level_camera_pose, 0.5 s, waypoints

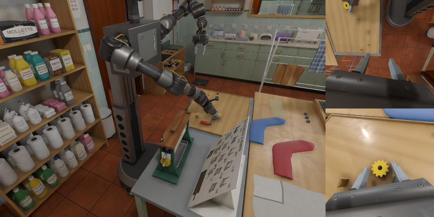R 388 751 1040, 71 71 5, 8 0 -100, 62. L 272 383 1347, 0 100 0, -79 0 61, 54. Base. Camera 1614, -1 55 83, 100 3 0
R597688510571571505508500400062 L568596587500600500421500561054 B500500500

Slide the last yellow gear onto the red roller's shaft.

R597688510570571506508501400048
